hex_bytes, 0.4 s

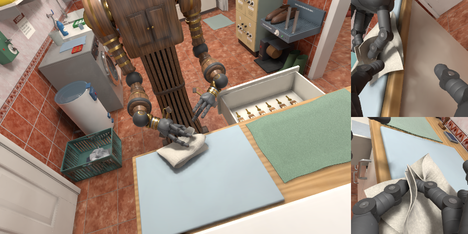R -96 686 543, 90 34 -26, -6 -51 -86, 1, tips 0 -9 144, 23 78 146, 0 9 146, -23 78 145. L -66 716 657, -67 35 -66, -17 79 59, 69, tips 0 44 145, 23 -103 129, 0 -43 147, -23 -103 129. Camera 934, -17 71 68, 97 23 0

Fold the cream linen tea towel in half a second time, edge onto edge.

7BB6F38918989217EDFEC80080080080080080080080080080080080080080080080080080071B800800800800800800800800800800800800
